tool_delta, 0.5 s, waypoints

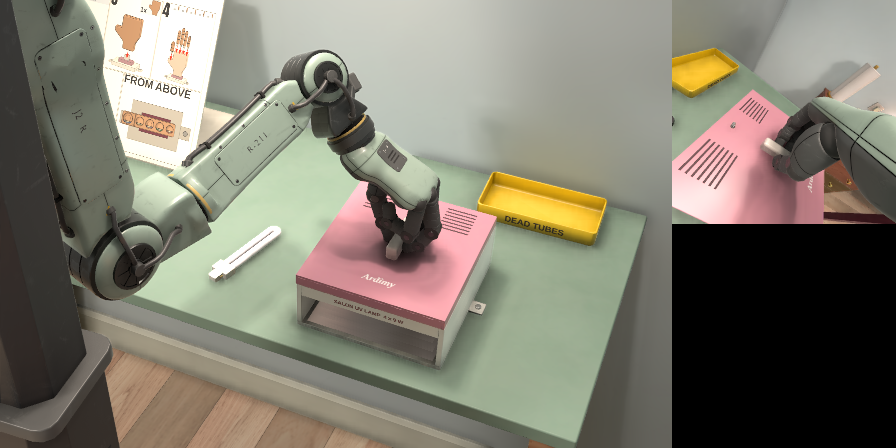R 102 901 1065, 0 100 0, 92 0 -40, 11, tips 20 41 148, 31 71 150, 8 71 150, -13 49 74. Base. Camera 1017, 1 64 77, 100 -1 0

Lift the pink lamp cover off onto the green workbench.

R516481463500500500489t503526490i497486495m499486494r500502495 B500500500
